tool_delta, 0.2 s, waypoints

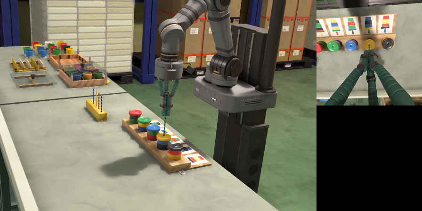R 59 531 1401, 0 100 0, 92 0 -40, 5. Base. Camera 706, 2 34 94, 100 -6 0

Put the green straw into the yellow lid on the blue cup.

R500500513500500500502 B500500500
